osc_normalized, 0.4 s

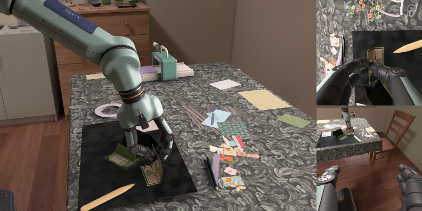R 474 17 237, 38 66 -65, 87 -50 -1, 152, tips 0 -92 177, 15 90 178, -15 90 178. L 562 693 80, 4 29 -96, -12 -95 -29, 0, tips 0 9 176, 15 -10 178, -15 -10 178. Camera 1233 421 549, -84 35 -41, 39 92 -1

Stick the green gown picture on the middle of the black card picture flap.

[0.000, 0.002, 0.000, 0.000, 0.000, 0.000, -1.00, 0.000, 0.000, 0.000, 0.000, 0.000, 0.000, 0.000, 0.000, 0.000, -0.097, 0.051, -0.025, -0.053, -0.363, 0.000, 1.00, 0.000, -0.027, -0.017, 0.000, 0.025, -0.010, 0.000, 0.018, -0.006]
